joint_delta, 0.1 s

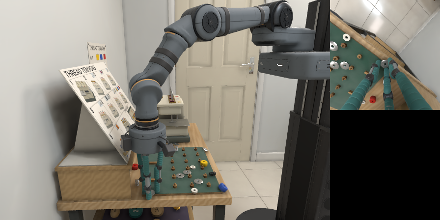R joints -31 4 88 55 -11 43 24, 602 288 21, 0 0 -100, 14 99 0, 26. Torso joints 866. Base. Camera 561 832 413, -2 -96 -26, -100 2 -2

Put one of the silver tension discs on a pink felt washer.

R499502486518503494500490
